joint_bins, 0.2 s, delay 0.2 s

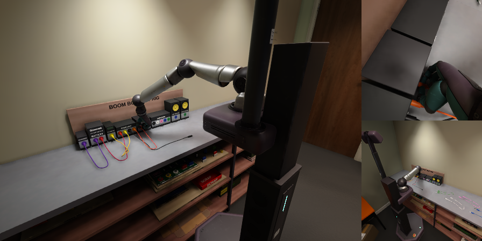R joints -5 84 43 52 107 -59 -23, 699 228 31, 32 43 -84, -5 -88 -47, 0, tips 16 37 105, 19 57 108, 7 45 63, -10 43 56, -22 42 50. Torso joints 807. Base. Camera -316 594 515, 76 -53 -38, -58 -81 -3

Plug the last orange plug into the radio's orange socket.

128 128 128 128 128 128 128 10 127 122 130 127 134 130 128 128 128 128 128 128 128 128 128 128 128 128 128
